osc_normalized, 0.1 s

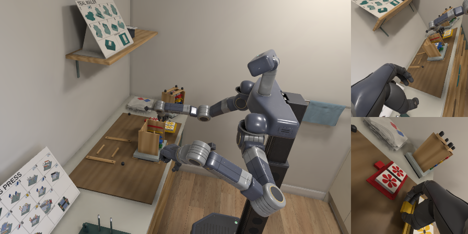R 601 -413 61, -7 -4 -100, 2 -100 3, 24, tips 14 26 124, 25 65 126, 6 65 125, -10 41 57, -21 40 52. L 403 379 355, 18 -18 -97, -68 68 -26, 38, tips 16 -20 125, 24 -73 125, 6 -73 125, -10 -40 66, -21 -39 59. Base. Camera 303 1188 1024, 11 -87 -48, -98 -17 9

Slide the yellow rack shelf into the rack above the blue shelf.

[-0.003, 0.000, 0.003, 0.000, 0.000, 0.007, 0.82, 0.000, 0.000, 0.000, 0.000, 0.000, 0.000, 0.000, 0.000, 0.000, 0.000, 0.000, 0.000, 0.000, 0.000, 0.000, 0.002, -0.001, -0.001, 0.000, 0.000, 0.000, 0.20, 0.000, 0.000, 0.000, 0.000, 0.000, 0.000, 0.000, 0.000, 0.000, 0.000, 0.000, 0.000, 0.000, 0.000, 0.000, 0.000, 0.000, 0.000]
